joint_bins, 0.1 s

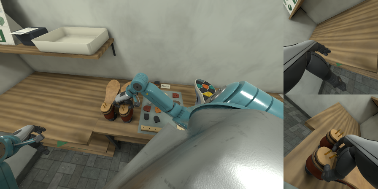R joints 14 23 -11 124 -143 93 172, 408 -186 145, -7 -1 -100, 79 60 -6, 30, tips 15 17 109, 17 79 109, 6 45 62. L joints 25 9 -15 120 4 -101 17, 482 183 187, 0 0 -100, -100 0 0, 96, tips 15 12 123, 21 -106 124, 4 -106 125. Torso joints 358. Base. Head -42 49. Camera 109 -52 628, 48 -44 -76, -67 -74 0

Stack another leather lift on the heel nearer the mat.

128 128 128 128 128 128 128 41 127 121 131 127 135 131 128 128 128 128 128 128 128 128 128 128 255 128 128 128 128 128 128 128 128 128 128 128 128 128 128 128
